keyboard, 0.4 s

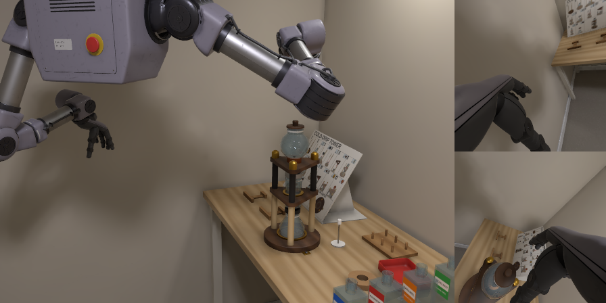R 231 208 1362, 0 100 0, 9 0 100, 96, tips 15 -12 123, 26 105 124, 5 106 125, -11 40 66, -27 37 60. L -466 414 1492, 1 100 0, -38 0 -93, 96, tips 15 12 123, 26 -105 124, 5 -106 125, -16 -106 122, -40 -102 103. Base. Camera 706, 0 27 96, 100 1 0

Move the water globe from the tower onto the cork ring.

B 26 54 -4.8
